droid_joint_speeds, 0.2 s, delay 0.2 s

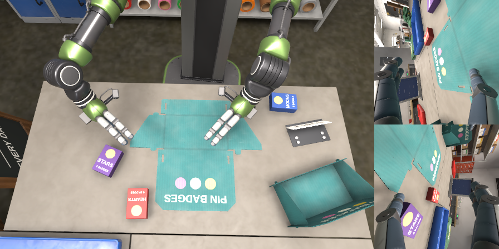R joints 19 5 77 29 -75 -79, 571 -208 897, 56 75 -35, 21 28 93, 126, tips 0 -75 146, 12 74 147, -12 74 147. L joints -11 -8 93 14 -65 -28, 533 56 894, 72 -54 -44, -38 22 -90, 126, tips 0 75 145, 12 -74 147, -12 -74 147. Torso joints 757. Base. Camera 787 -6 1596, -37 -3 -93, -11 99 1

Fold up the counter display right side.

[0.00, 0.00, -0.01, 0.00, 0.00, 0.00, 0.00, 0.000, 0.000, 0.000, 0.000, 0.000, 0.000, 0.000, 0.000, 0.000, 0.01, 0.04, -0.15, 0.03, 0.10, -0.03, 0.00, 0.000, 0.000, 0.000, 0.000, 0.000, 0.000, 0.000, 0.000, 0.000, 0.000, 0.000, 0.000, 0.00]
